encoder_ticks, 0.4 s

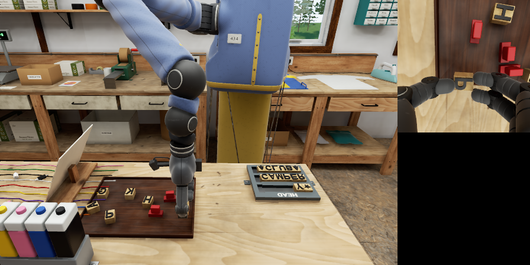R joints 102 17 -126 85 -59 14 -37, 858 -83 61, 0 0 -100, -97 -24 0, 26, tips 0 -25 159, 15 23 160, -15 23 160. Torso joints 721. Base. Camera 1360 93 554, -87 -23 -44, -25 97 0
3214,2246,617,3012,1374,2212,1632,26,0,-25,159,15,23,160,-15,23,160,721,0,0,2048

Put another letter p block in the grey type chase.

3230,2230,648,3057,1351,2204,1686,11,0,-19,156,15,19,158,-15,19,158,721,0,0,2048
